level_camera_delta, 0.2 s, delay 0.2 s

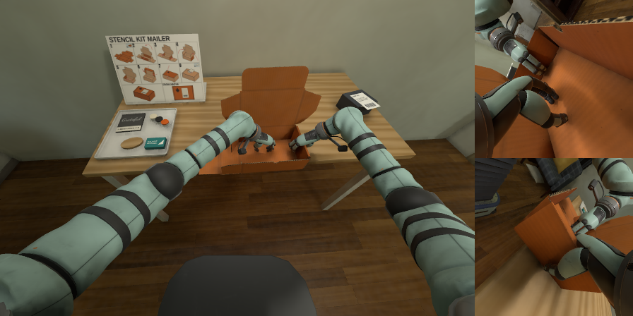R 252 538 430, -1 97 23, -100 1 -7, 6, tips 14 33 103, 19 52 104, 4 52 104. L 107 542 430, 0 98 21, -100 1 -7, 31, tips 13 -18 104, 18 -61 105, 4 -61 105. Base. Head 0 46. Camera 1337, 0 81 58, 100 0 0

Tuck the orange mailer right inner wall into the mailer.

R502506501513500502494t500522490i499486494m500487494 L498516500500500504507t499500501i503486501 B500500500
